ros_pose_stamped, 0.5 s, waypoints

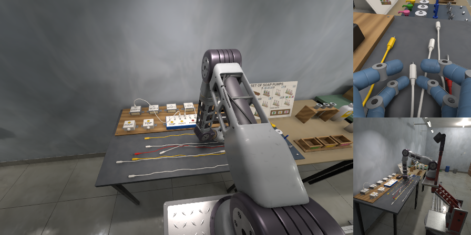R 682 -218 28, 19 -85 -50, -98 -22 1, 22, tips 18 -19 131, 18 19 130, -18 14 147, -18 -13 147. Base. Head -6 45. Camera 231 182 692, 71 -7 -70, -10 -100 0
pose: {position: {x: 0.6815, y: -0.2180, z: 0.0277}, orientation: {x: 0.677, y: -0.540, z: 0.389, w: 0.315}}
gripper: {position: 0.0221}
thumb: {thumb_x: 0.0184, thumb_y: -0.0191, thumb_z: 0.1308}
index: {index_x: 0.0184, index_y: 0.0190, index_z: 0.1304}
middle: {middle_x: -0.0184, middle_y: 0.0138, middle_z: 0.1466}
ring: {ring_x: -0.0184, ring_y: -0.0126, ring_z: 0.1467}
base: {forward: 0.0000, left: 0.0000, turn_left: 0.000}
head: {pan: -0.100, tilt: 0.780}

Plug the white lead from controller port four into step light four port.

pose: {position: {x: 0.6817, y: -0.2181, z: 0.0270}, orientation: {x: 0.677, y: -0.540, z: 0.389, w: 0.314}}
gripper: {position: 0.0224}
thumb: {thumb_x: 0.0184, thumb_y: -0.0193, thumb_z: 0.1308}
index: {index_x: 0.0184, index_y: 0.0196, index_z: 0.1305}
middle: {middle_x: -0.0184, middle_y: 0.0078, middle_z: 0.1466}
ring: {ring_x: -0.0184, ring_y: -0.0076, ring_z: 0.1467}
head: {pan: -0.101, tilt: 0.780}
